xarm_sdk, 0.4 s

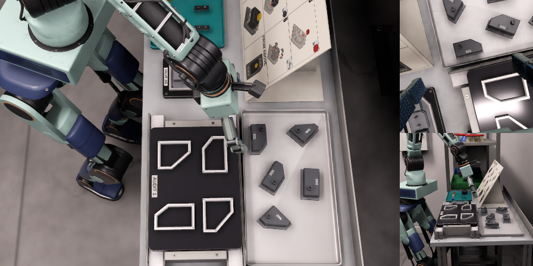R 491 -69 128, 31 11 -94, 38 -93 2, 138. Camera 571 -528 1229, -13 34 -93, 94 35 0
arm.set_servo_cartesian([491.4, -69.1, 127.7, 179.1, -19.2, 22.5])
arm.set_gripper_position(850)

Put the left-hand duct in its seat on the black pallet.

arm.set_servo_cartesian([500.4, -74.0, 125.0, 179.8, -22.2, 21.5])
